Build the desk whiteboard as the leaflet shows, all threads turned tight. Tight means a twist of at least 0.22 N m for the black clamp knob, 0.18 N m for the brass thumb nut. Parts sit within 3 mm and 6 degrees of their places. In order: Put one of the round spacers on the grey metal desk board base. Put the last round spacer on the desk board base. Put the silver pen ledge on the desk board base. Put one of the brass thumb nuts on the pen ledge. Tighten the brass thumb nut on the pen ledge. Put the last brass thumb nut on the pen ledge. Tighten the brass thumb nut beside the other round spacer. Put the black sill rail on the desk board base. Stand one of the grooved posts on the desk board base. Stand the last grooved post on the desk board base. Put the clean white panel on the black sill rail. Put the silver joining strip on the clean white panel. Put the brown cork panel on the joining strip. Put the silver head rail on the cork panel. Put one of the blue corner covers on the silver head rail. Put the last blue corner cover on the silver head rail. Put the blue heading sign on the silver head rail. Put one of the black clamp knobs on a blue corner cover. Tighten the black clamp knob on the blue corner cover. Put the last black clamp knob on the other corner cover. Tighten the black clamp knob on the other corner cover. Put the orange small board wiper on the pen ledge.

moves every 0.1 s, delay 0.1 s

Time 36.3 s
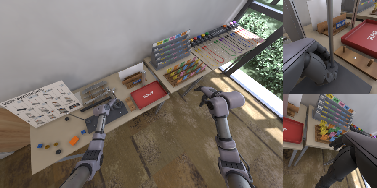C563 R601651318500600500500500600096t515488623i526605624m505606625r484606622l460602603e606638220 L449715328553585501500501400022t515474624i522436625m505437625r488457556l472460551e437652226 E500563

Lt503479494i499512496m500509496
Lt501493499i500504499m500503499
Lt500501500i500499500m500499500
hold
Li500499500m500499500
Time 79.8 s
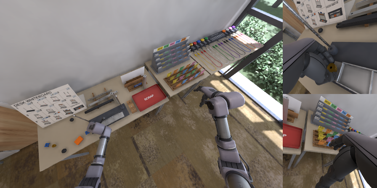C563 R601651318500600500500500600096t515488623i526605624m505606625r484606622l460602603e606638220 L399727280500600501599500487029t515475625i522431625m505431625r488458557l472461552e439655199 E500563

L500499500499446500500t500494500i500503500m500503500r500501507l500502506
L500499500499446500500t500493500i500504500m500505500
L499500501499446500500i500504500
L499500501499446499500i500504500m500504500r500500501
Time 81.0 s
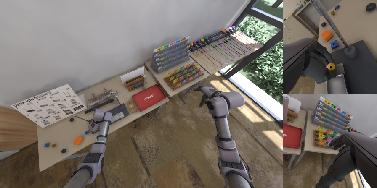C563 R601651318500600500500500600096t515488623i526605624m505606625r484606622l460602603e606638221 L399727280501600500578499563018t516468624i522435625m505436624r489460561l473463556e439653221 E500563

L499500500500554501500t500482494l500500498
L499500500501555500500t500483494i499507498m500508497r500499497l500499498
L499500500501555500500t500484495m500507497l500499498
L499499500501555500500t501485496i500505499m500506498l500499498
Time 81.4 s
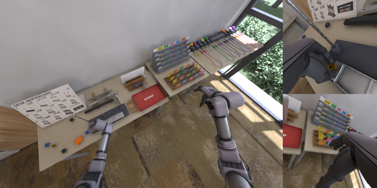C563 R601651318500600500500500600096t515488623i526605624m505606625r484606622l460602603e606638220 L399727280500600499599500486017t515469624i522437625m505436625r488460558l473462554e439655199 E500563

L499499500501554500500t501486496r500499499
L499500500501553499500i500504499l500499499
L499499501501544499500t501492498i500503499m500503499
L499499501501523500500t500499500i500501500m500501500r500501500l500500501
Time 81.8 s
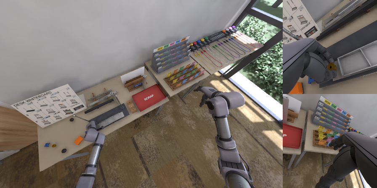C563 R601651318500600500500500600096t515488623i526605624m505606625r484606622l460602603e606638221 L400727279500600499558499418018t515469624i522436625m505436625r488458556l473461552e428652184 E500563

L499499501501498500500t499500500i500499500m500499500l500501501
L499500501501473499500t499500500
L499500501500456499500t499500500i500499500m500499500
L500500502500448500500i500499500m500498500
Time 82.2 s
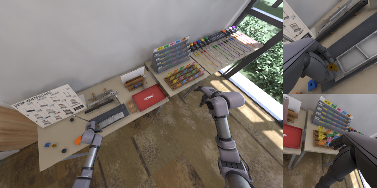C563 R601651318500600500500500600096t515488623i526605624m505606625r484606622l460602603e606638221 L399727279500600500563499423022t515472625i522435625m505435625r488459556l473462553e430653186 E500563

L500500502500446501500t501503499i500496500m500495500
L500500501500447501500t501504499m500496500
L500500501500446500500t501504499i500498500m500498500
L500500501499446500500r500500502l500500501
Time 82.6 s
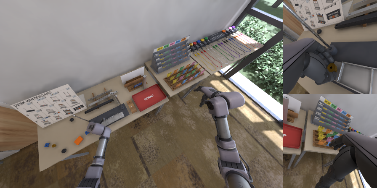C563 R601651318500600500500500600096t515488623i526605624m505606625r484606622l460602603e606638220 L399727279500600501599500483028t515474624i522432625m505431625r488459556l473462553e438655198 E500563

L500500501499446500500t500497500i500502500m500502500r500501510l500501507
L500500500499446500500i500504500m500504500
L500500500499446500500t500496500i500504500m500504500l500500505
L500499500499446499500t500497500i500504500m500504500
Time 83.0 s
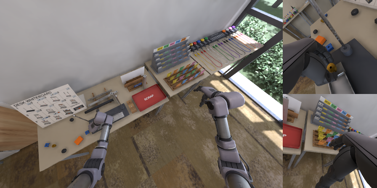C563 R601651318500600500500500600096t515488623i526605624m505606625r484606622l460602603e606638220 L399727280500600501580500560026t515474624i522433625m505433625r489460564l473463558e439654219 E500563

L500499500499452499500t500497500
L500499500499473499500t500501500i500501500m500501500
Lt501494499i500503499m500504499r500500499l500500499
Lt501486496i499507498m500507497r500500497l500500497
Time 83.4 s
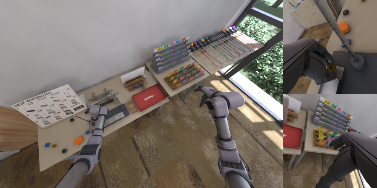C563 R600651318500600500500500600096t515488623i526605624m505606625r484606622l460602603e606638220 L399727280499600500528500596022t515472624i522436625m505435626r489460566l473462560e433649234 E500563

Lt501482494i499509497m500509496
L501500500500507500500i499509497r500500497l500500497
L501500500500527500500t501483495i499511497m500510497r500500497l500500498
L501500501500546500500m500510496r500500497l500500498
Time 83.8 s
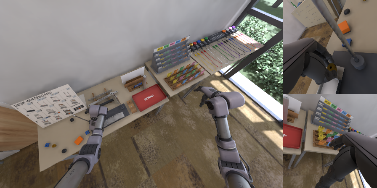C563 R601651318500600500500500600096t515488623i526605624m505606625r484606622l460602603e606638220 L399727280500600500531500595018t516469623i522437625m505436625r489460563l473462557e434649233 E500563

L501500500500552500500i499510497r500500497l500500498
L501500500500554500500t501485495i499509497m500509496r500499497l500499498
L501500500500555500500t500486496i499507498m500507497l500499498
L501500500500555500500t500487496r500499498l500499498
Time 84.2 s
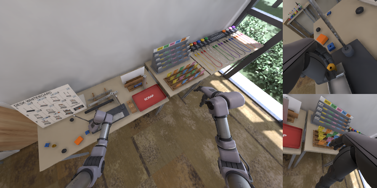C563 R601651318500600500500500600096t515488623i526605624m505606625r484606622l460602603e606638220 L399727280500600500592500540018t516470624i522438625m505437625r488459559l473462554e440655211 E500563

L500500500501554500500t500488497i500506498m500506498r500499498l500499498
L500500500501554500500
L500500499501555500500t500488497r500499499l500499499
L500500499501555500500r500499499
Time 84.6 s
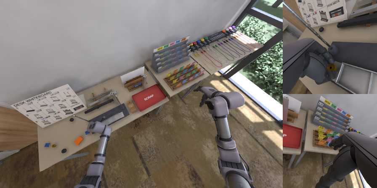C563 R601651318500600500500500600096t515488623i526605624m505606625r484606622l460602603e606638221 L399727280500600499595499470018t515471624i522438625m505437625r488458557l472461552e437655196 E500563

L499500499501554500500i500505499
L499499500501548500500t500491498i500504499m500504499
L499499500501528500500t500497500i500501500m500501500
L499500501501505500500t500500499i500500499m500499500r500501501
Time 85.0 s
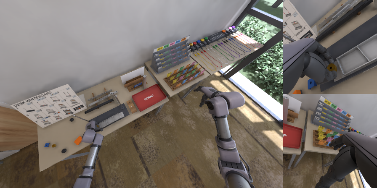C563 R601651318500600500500500600096t515488623i526605624m505606625r484606622l460602603e606638221 L400727280500600499547499412019t515471624i522437625m505437625r488457556l472460551e425651183 E500563

L499500501500478500500t500500499i500499500
L499500500500458500500m500498500
L500500501501449500500t499500500i500499500m500498500
L500500501501447501500t500503500i500497500m500496500
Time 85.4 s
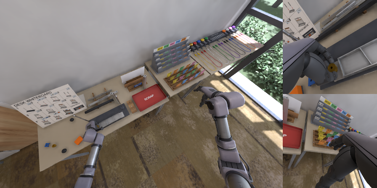C563 R601651318500600500500500600096t515488623i526605624m505606625r484606622l460602603e606638220 L399727279500600499568499427022t515473624i522436625m505436625r488458557l472460551e430653186 E500563

L500499501500446501500t500504501i500496500m500496500
L500499501499446500500t500503500
L500500501499446500500t500501500i500498500m500498500r500501504l500502504
L500500501499447500500t500497500i500501500m500502500r500502509l501502508
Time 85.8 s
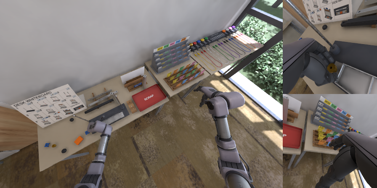C563 R601651318500600500500500600096t515488623i526605624m505606625r484606622l460602603e606638220 L399727280501600501600499499029t515476624i522432625m505432625r488458557l472460551e439655202 E500563

L500500500499447500500t500495500i500504500m500505500
L499499500499446500500r500500505
L499499500499445500500t500496500i500504500m500504500
L500499500499449500500t500498500i500500499m500501500
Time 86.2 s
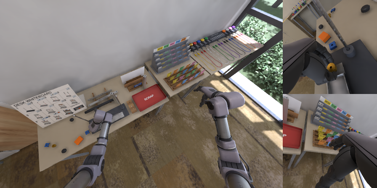C563 R601651318500600500500500600096t515488623i526605624m505606625r484606622l460602603e606638220 L399727280500600501569499572023t515472624i522435625m505435625r489460565l473462559e438653223 E500563

L501499500499469499500t501491498i500503499m500504498r500500498l500500499
L501499500499493499500t502485495i500506498m500508496r500500497l500500497
L500500500500521499500r500500497
L500501500500543499500t501489497i499506499m500507498r500500497l500500498
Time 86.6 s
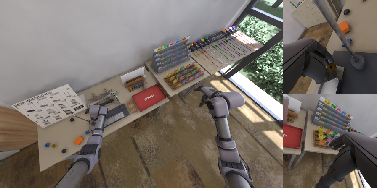C563 R601651318500600500500500600096t515488623i526605624m505606625r484606622l460602603e606638220 L399727280499600500530500595019t515469624i522436625m505436625r489460564l473462558e433649234 E500563

L500500500500552500500r500500497l500500498
L500500500500553500500t500487496i499507498m500507497r500500497l500500498
L500500500500554500500t500485496i499508498m500508497r500500497l500500498
L500500500501555501500t501484495m500508497r500499497l500499498
